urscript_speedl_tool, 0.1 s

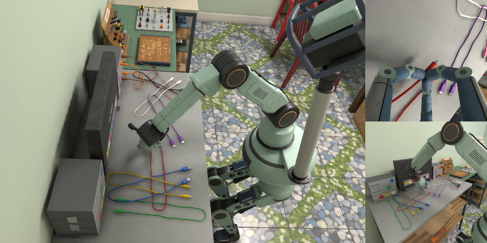R -35 1084 886, -1 84 54, 85 -27 45, 3, tips 0 -11 132, 7 4 130, -7 6 133. Base. Camera 1123, 7 73 68, 100 -9 0

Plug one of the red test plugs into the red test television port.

speedl(in_tool([0.035, 0.021, -0.066, 0.00, 0.00, 0.00]), a=5)
rq_move(255)
set_thumb([0.000, 0.000, 0.000])
set_index([0.000, 0.000, 0.000])
set_middle([0.000, 0.000, 0.000])
set_base([0.000, 0.000, 0.00])
